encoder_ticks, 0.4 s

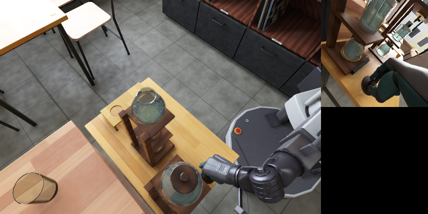R joints -19 100 57 -34 -86 67, 631 95 59, -1 -1 -100, 64 -77 0, 12, tips 15 34 121, 23 62 123, 6 61 123, -8 30 71, -17 31 63. Torso joints 384. Base. Camera 817 157 789, -11 -46 -88, -96 27 -2
1833,3187,57,1655,1066,2807,12,15,34,121,23,62,123,6,61,123,-8,30,71,-17,31,63,384,0,0,2048

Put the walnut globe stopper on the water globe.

1862,3245,73,1671,1049,2730,0,15,37,120,23,60,123,6,59,122,-9,29,70,-17,31,64,384,0,0,2048
